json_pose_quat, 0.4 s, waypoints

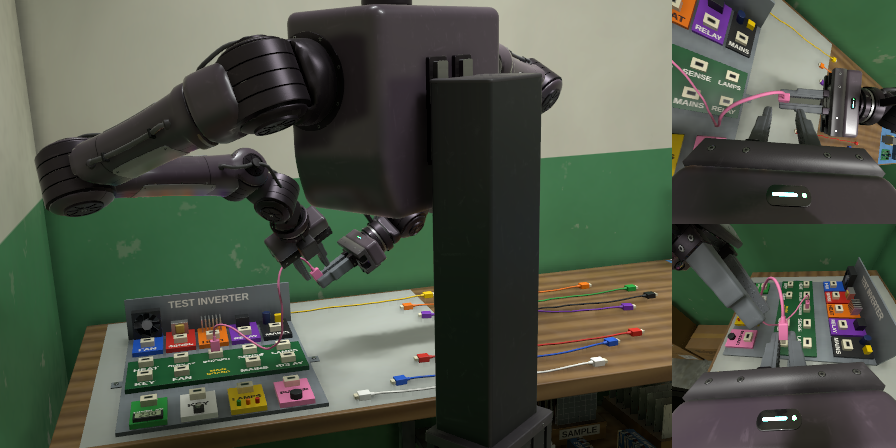R 350 -150 1009, 40 77 -50, 89 -46 1, 11. L 334 -113 1047, 22 -60 -77, -40 -77 50, 34. Base. Camera -612 840 1442, 66 -71 -23, -74 -67 -5
{"right": {"position": [0.350, -0.150, 1.009], "rotation": [0.258, -0.738, -0.453, -0.428], "gripper": 0.011}, "left": {"position": [0.334, -0.113, 1.047], "rotation": [0.297, 0.926, -0.161, 0.169], "gripper": 0.034}, "base": [0.000, 0.000, 0.000]}

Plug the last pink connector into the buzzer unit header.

{"right": {"position": [0.348, -0.149, 1.009], "gripper": 0.000}, "left": {"position": [0.351, -0.128, 1.037], "rotation": [0.292, 0.926, -0.164, 0.172]}}
